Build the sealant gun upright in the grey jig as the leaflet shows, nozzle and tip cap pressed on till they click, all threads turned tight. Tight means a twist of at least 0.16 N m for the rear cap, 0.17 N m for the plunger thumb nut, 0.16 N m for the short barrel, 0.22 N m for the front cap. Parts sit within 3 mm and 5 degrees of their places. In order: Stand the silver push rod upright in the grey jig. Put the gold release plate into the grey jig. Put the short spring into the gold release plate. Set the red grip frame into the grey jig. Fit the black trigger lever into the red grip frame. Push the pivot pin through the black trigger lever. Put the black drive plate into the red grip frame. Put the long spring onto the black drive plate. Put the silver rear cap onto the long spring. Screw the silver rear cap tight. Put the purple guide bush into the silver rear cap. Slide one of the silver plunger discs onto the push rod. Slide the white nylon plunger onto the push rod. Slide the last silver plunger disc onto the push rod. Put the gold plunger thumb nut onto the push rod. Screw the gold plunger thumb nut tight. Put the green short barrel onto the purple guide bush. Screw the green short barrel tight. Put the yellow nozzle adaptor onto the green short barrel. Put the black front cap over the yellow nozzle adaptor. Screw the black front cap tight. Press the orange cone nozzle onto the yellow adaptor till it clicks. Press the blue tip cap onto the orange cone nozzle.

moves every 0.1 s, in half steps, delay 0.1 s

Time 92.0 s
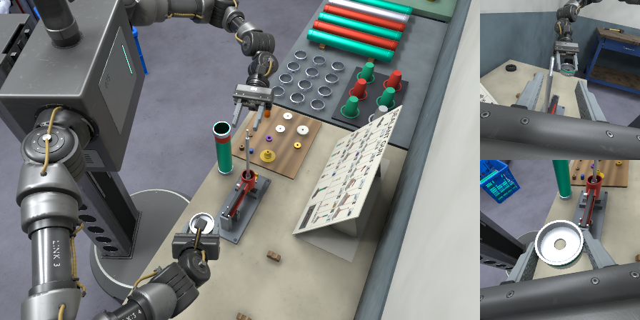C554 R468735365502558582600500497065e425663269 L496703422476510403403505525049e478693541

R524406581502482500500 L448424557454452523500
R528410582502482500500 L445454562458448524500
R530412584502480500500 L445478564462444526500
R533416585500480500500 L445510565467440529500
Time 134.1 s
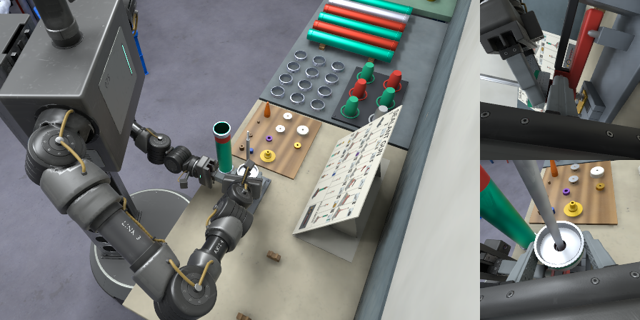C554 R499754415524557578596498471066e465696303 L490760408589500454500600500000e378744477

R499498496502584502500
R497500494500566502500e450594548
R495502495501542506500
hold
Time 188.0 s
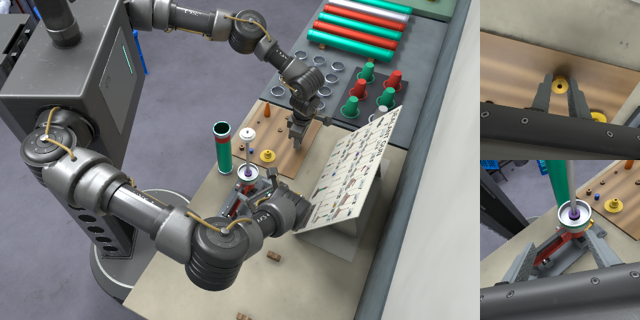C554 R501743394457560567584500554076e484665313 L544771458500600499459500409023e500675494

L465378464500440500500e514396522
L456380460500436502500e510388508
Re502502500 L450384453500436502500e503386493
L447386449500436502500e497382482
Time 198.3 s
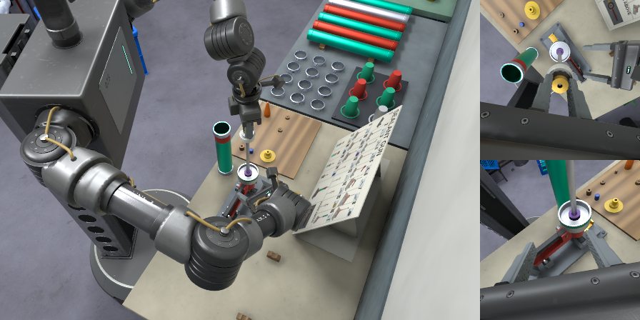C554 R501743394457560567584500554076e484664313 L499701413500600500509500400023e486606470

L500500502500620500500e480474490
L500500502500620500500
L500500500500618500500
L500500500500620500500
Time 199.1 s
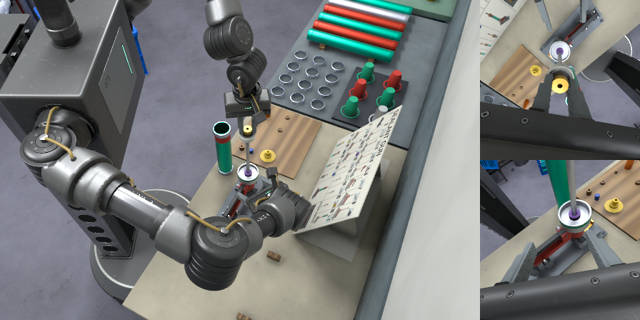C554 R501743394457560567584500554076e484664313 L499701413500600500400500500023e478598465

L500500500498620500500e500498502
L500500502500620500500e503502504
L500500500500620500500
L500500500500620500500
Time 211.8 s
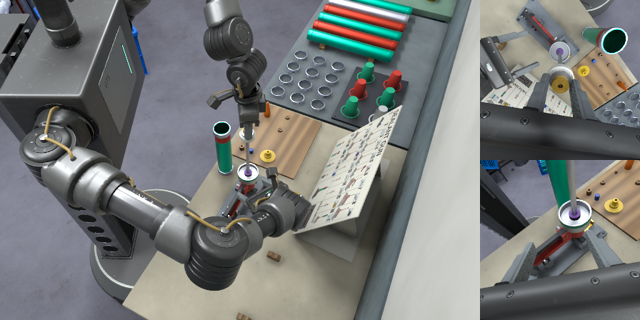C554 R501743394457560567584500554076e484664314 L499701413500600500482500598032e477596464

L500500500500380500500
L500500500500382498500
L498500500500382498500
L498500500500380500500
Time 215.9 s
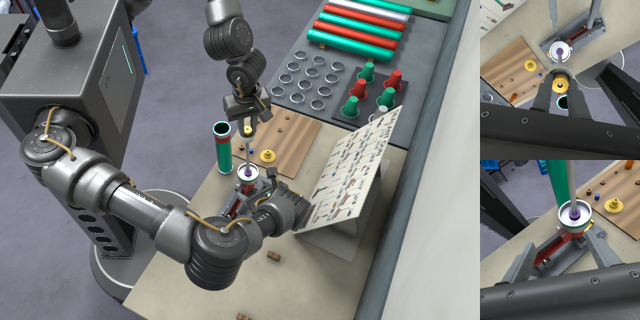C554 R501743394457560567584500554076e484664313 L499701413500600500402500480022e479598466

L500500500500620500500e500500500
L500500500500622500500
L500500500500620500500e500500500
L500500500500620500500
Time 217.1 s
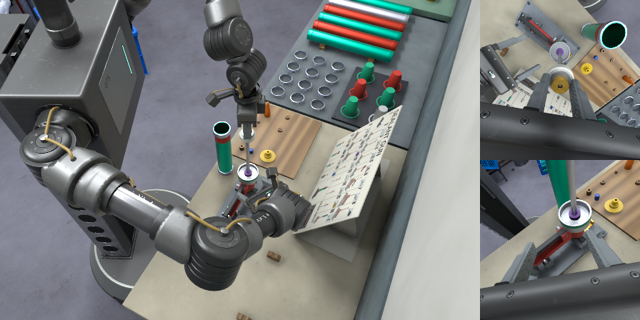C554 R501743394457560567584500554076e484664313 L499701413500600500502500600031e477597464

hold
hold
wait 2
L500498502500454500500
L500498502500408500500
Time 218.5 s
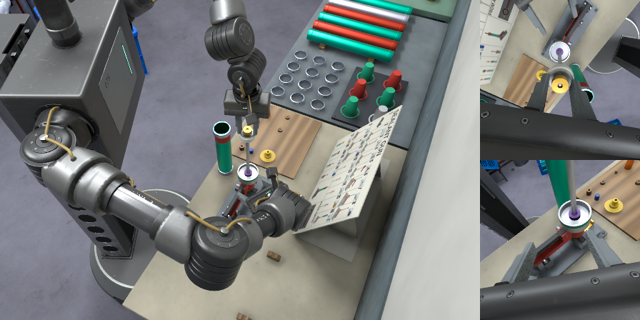C554 R501743394457560567584500554076e484664313 L499701413500600500400500503031e485605470

L498500500500380500500
L500500502500380500500
L500500502500380500500
L500500500502380500500e510520500
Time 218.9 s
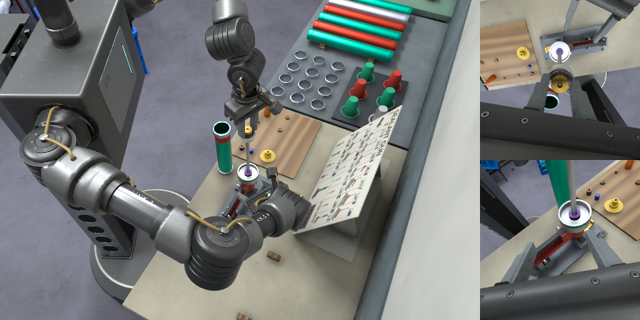C554 R501743394457560567584500554076e484664314 L499701413500600499430499428031e489610472

L500500500502380500500
L498500498500380500500e500502498
L498500500500382500500
L498500502500382500500e498496498
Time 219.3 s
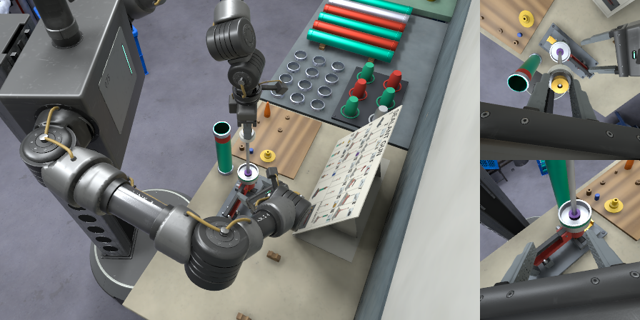C554 R501743394457560567584500554076e484664314 L499701413500600500507500400031e491613472

L500500502500380500500e500498498
L500500500500380500500e500500498
L500500498500382500500e498498498
L500500500500388500478
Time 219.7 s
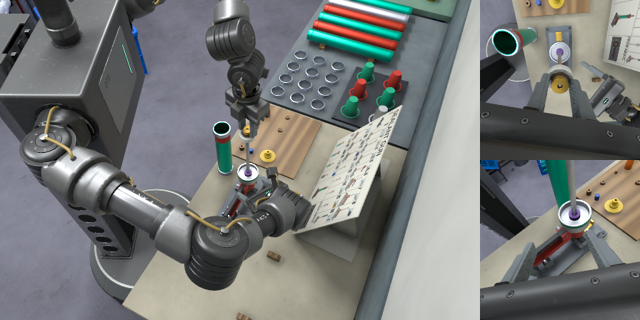C554 R501743394457560567584500554076e484664314 L499701413500600500585500447031e490613472

L500498502500426500500
hold
L500500500
L500500500500508500500
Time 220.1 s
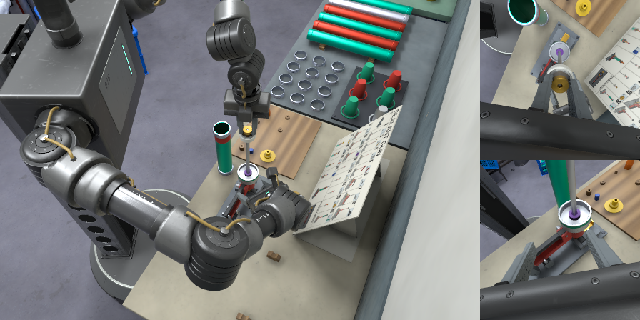C554 R501743394457560567584500554076e484664313 L499701413500600500599500487024e491614472

L498500498500546500500
L500500500500590500500e489478496
L500500500500614500500
L500500500500618500500
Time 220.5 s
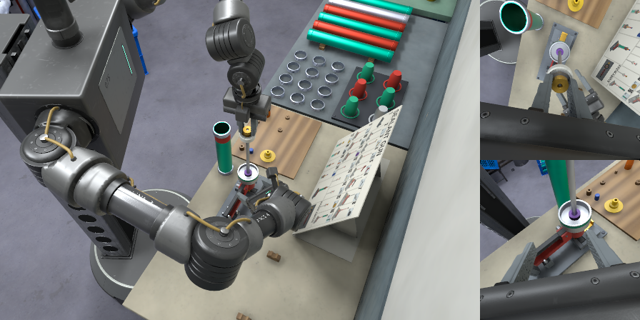C554 R501743394457560567584500554076e484664313 L499701413500600500591500457023e490612471

L498500500500618500500e482476493
L500500500500620500500
L500500500500620500500
L500500500500620500500
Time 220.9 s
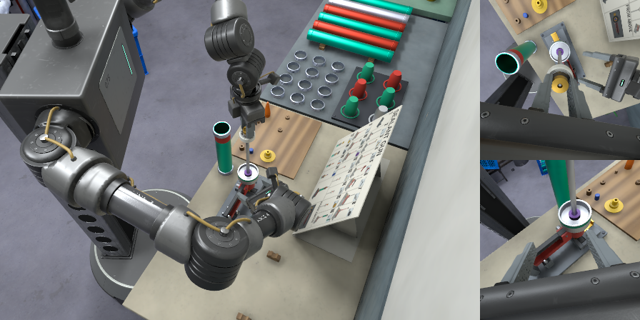C554 R501743394457560567584500554076e484665313 L499701413500600500530500405023e487607471

L500500502500620500500e482474489
L500500500500620500500
L500500500500620498500
L500500500500620498500
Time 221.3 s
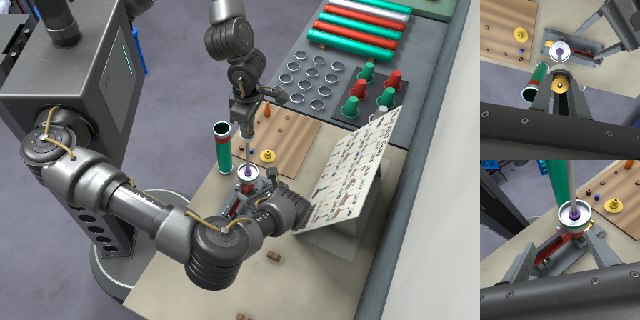C554 R501742394457560567584500554076e484664314 L499701413500600500449499414023e483603469

L500500500500620500500e479478488
L500500500500618500500
L500500500500618498500
L500500500500620498500e491492496
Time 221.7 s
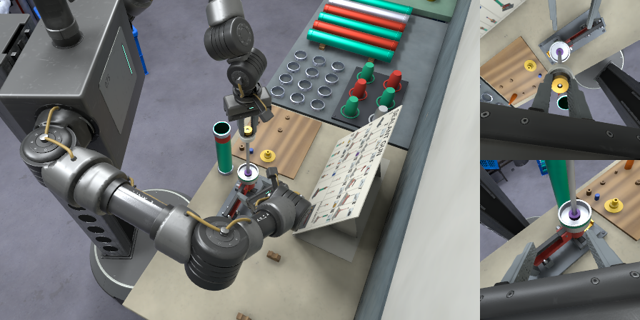C554 R501743394457560567584500554076e484664314 L499701413500600500402500480023e480599466

L500500502500620500500e500500500
L500500502500620500500e500500500
L500500500500620500500e502502502
L500500500500622500500
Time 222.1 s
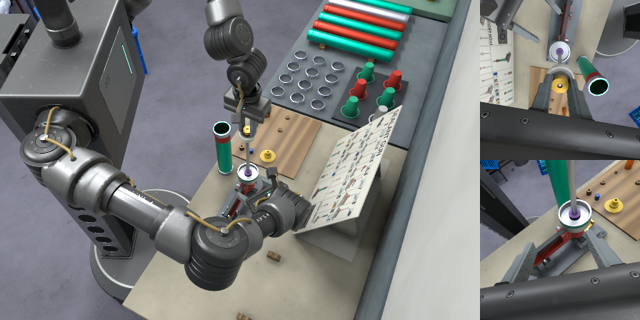C554 R501743394457560567584500554076e484664313 L499701413500600500419500558023e478598465

L500500500500622500500
L500500500500614500500
L498500500500574500500
L498500500500534500500
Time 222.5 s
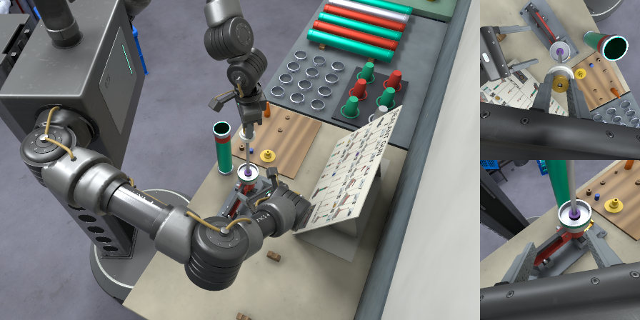C554 R501743394457560567584500554076e484664313 L499701413500600500487500599022e476596464

hold
hold
L500500500500502500510
L500500500500502500508
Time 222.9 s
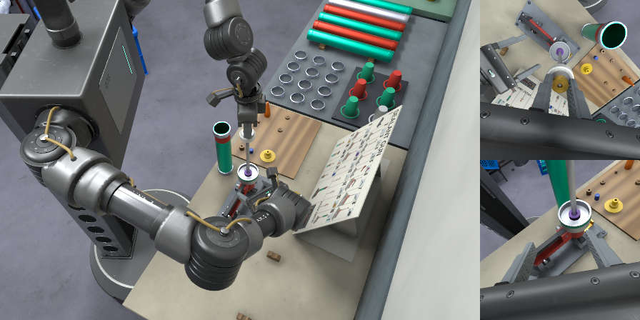C554 R501743394457560567584500554076e484664313 L499701413500600500501500600023e476595463

hold
hold
hold
hold
L500476500498498500500
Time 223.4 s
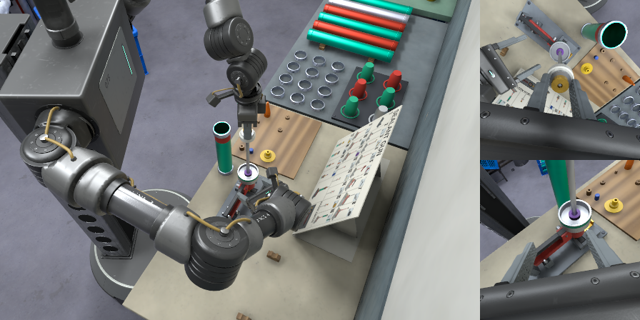C554 R501743394457560567584500554076e484664313 L499701413500600500502500600031e476595463

R496498499 L504452499497492505504
R471490497493500495500 L516450499492472514500
R442480497484500489500 L529472503486452525500
R416464500475500485500 L541510523482440532500
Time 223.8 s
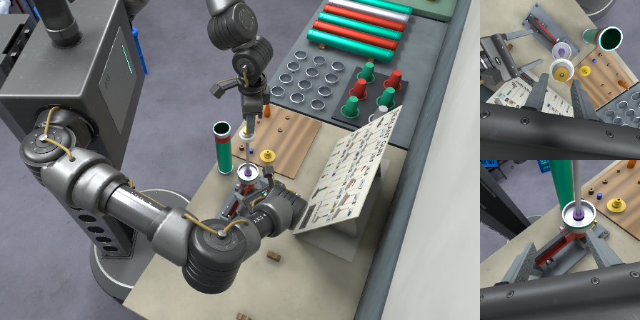C554 R497741393458563565584500554076e483664312 L501694413494600496489504599035e475593467

R404452510470500481500 L546544546482440532500
R403440527468500480500e498428498 L542572561483446528500
R411432544465498478500 L537588566484452523500
R427430563463498479500 L529598566488458521500
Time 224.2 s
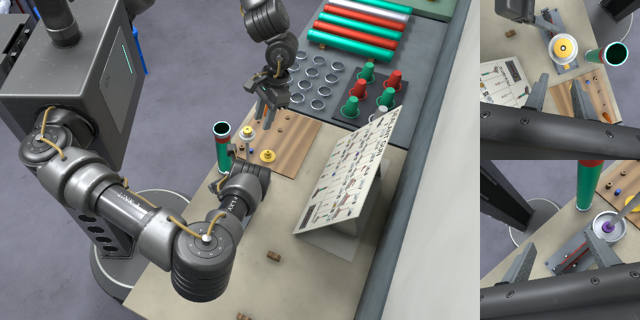C554 R477729397470583548584499554076e481648308 L510706423478594475446509584035e492610490

R445436576461500479500 L525602565489464518500
R472442589463500477500e552390677 L523602559491468516500e530608582
R490452598463500477500e535390703 L519608557490470514500
R512470606463500479500e514412711 L515610554490472514500
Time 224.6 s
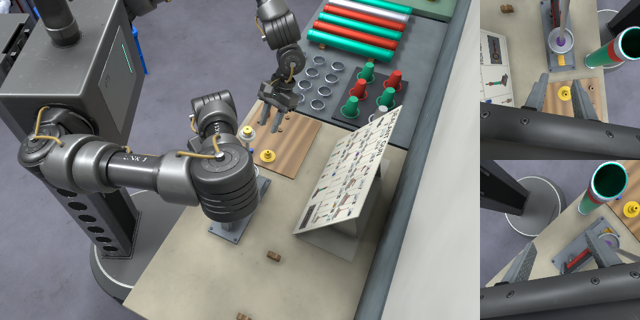C554 R470719412483595527584499554076e490633331 L514724434474590465429507570035e497626502

R531484606466500480500e496440700 L512608553492474514500
R540500592472500483500e485468668 L511610547492476512500e504606550
R542510571479500486500 L510608543494478511500e497610545
R533512547486500490500 L507596535494480509500e495594536
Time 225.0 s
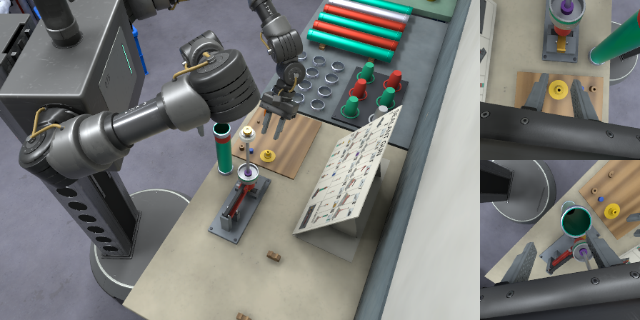C554 R475716432496600505584500554076e489619371 L517747445472585454417503556035e499647514

R521508526493500493500 L503578528495484507500
R510504510497500496500 L502554520497488505500
L500532510
L501514504500498500500
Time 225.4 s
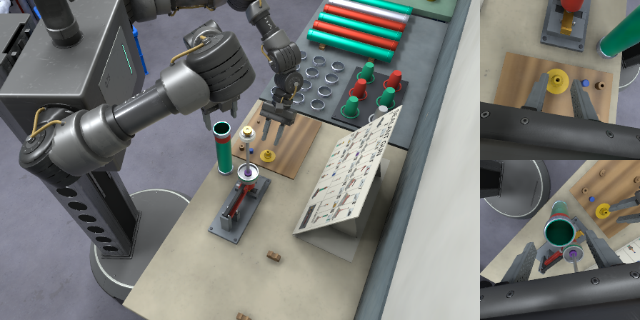C554 R479718437500600500584500554076e487619383 L517762450473582449412500547035e497664520

hold
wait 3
L500498498
hold
L500498498
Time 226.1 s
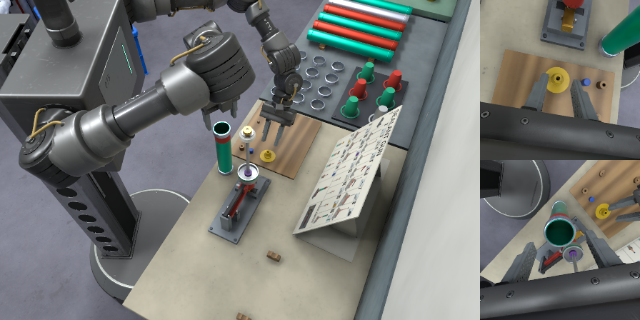C554 R479718437500600500584500554076e487619383 L518762451473582449411500546035e497664520

hold
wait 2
R498528502
R498556502
R498566500
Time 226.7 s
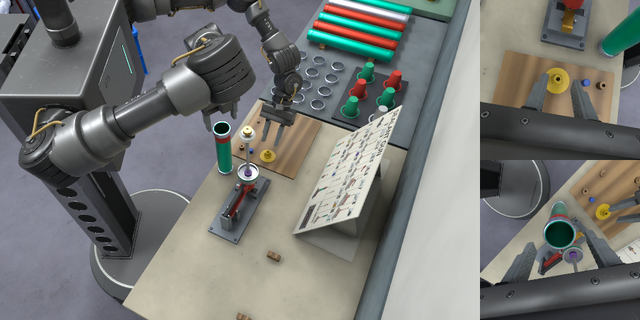C554 R479721437500600500584500554076e488620383 L518762450473582449411500546035e497664520

R500552500
R500530500
R498512500
hold
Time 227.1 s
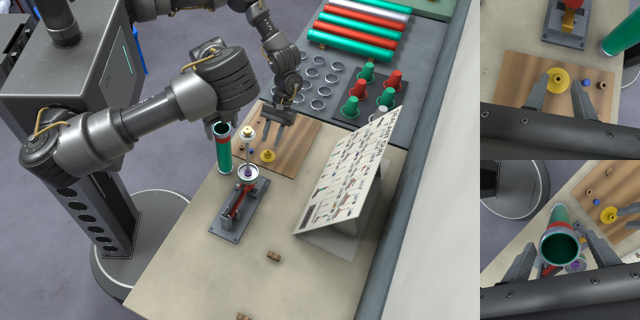C554 R479731437500600500584500554076e490628386 L518762450473582449411500546035e497664520

R498500500500500500474
R500498500
hold
hold
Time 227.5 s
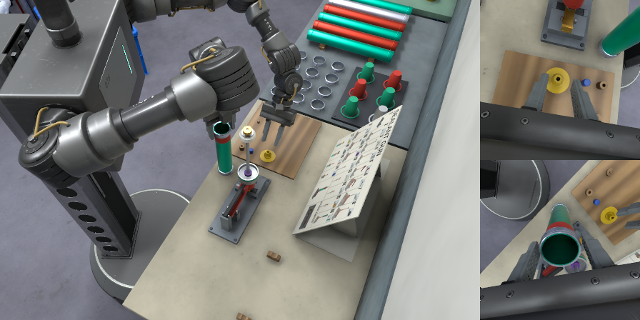C554 R479731437500600500584500554057e490629386 L518762450473582449411500546035e497664520

hold
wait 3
R500470500
R500436500
R500398498500502500500
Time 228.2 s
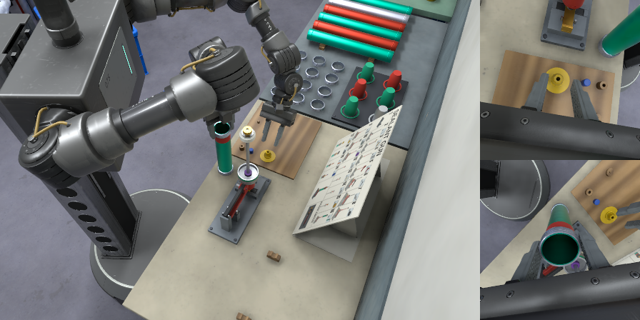C554 R479729437500600500584500554056e490627386 L518762450473582449411500546035e497664520

R499378496500506500500
R502364498500508500500
R502362498500508498500
R503364495500506498500
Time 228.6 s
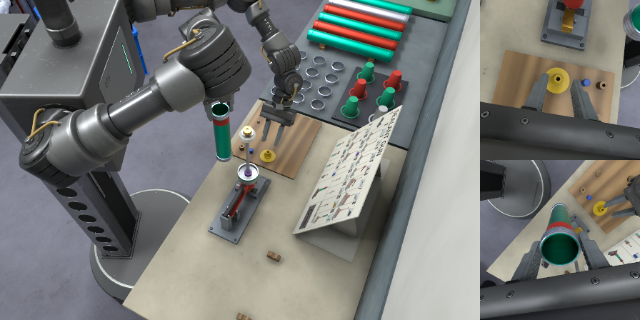C554 R479706437500600500586500551056e484611380 L518762450473582449411500546035e497664520

R506366491500508500500e445414470
R510364486500510500500
R511366482500510500500
R514368477500512500500e426422477
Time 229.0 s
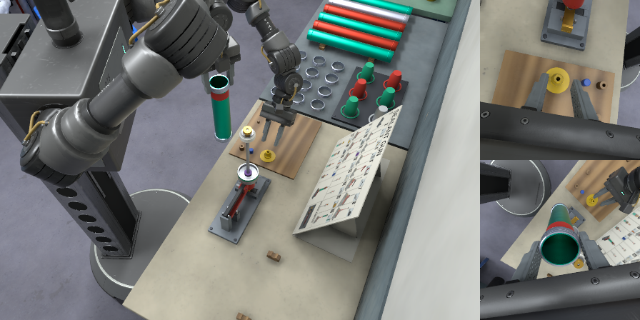C554 R481678435500600500589500546056e474594374 L518762450473582449411500546035e497664520

R521372470500514500500e419422481
R529380458500516498500e423434482
R535394447500518498500e424444484
R542418433500522500500e439460481
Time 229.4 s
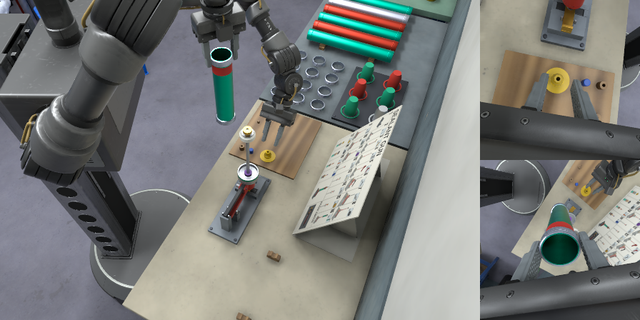C554 R485652429500600500593500537056e459579369 L518762450473582449411500546035e497664520

R548446423500526500500e465476476
R550484421500528500500e498496466
R549510425500530500500
R536522444500528500500
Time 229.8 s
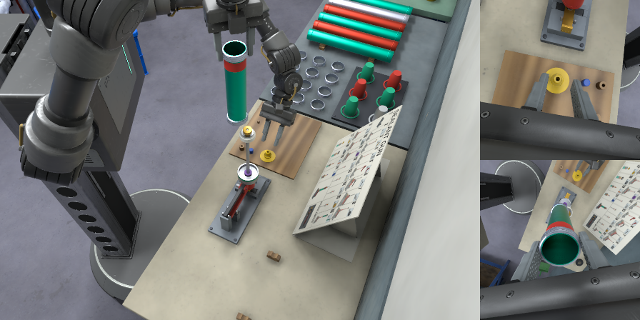C554 R494640415500600500598500521056e451574364 L518762450473582449411500546035e497664520

R520516468498524498500e508506480
R506508489e499500496
Re496498501
R498500500500500500500
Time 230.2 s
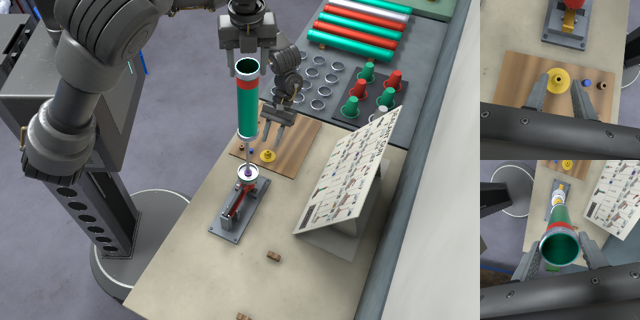C554 R499644407500600500600500505056e454575359 L518762450473582449411500546035e497664520

hold
R502500498
hold
hold
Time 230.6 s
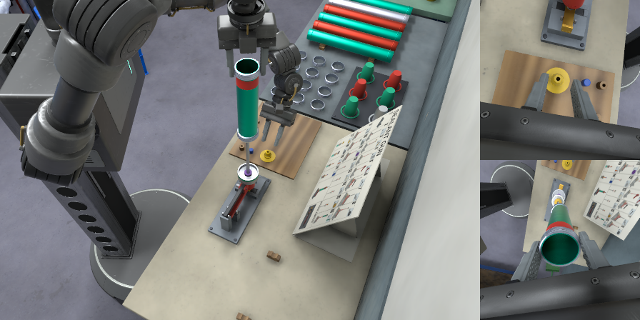C554 R499644407500600500600500505056e454575359 L518762450473582449411500546035e497664520

hold
R498498500
hold
hold
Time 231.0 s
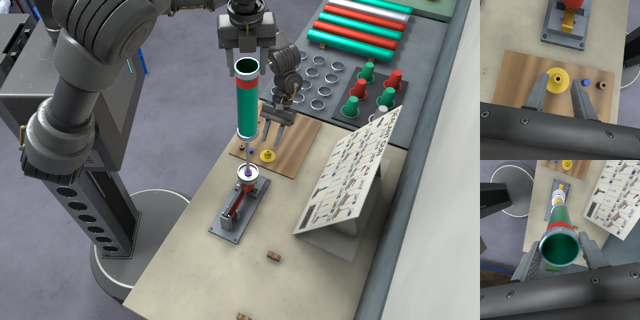C554 R499644407500600500600500505056e454575359 L518762450473582449411500546035e497664520

R499500515
R499502529
R498506533
R499508527
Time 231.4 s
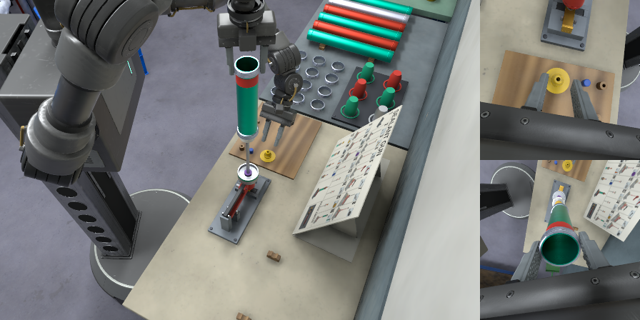C554 R499644409500600500600500505056e454575361 L518762450473582449411500546035e497664520

R499508516502500500500
R499510506
R498518500
R498528500
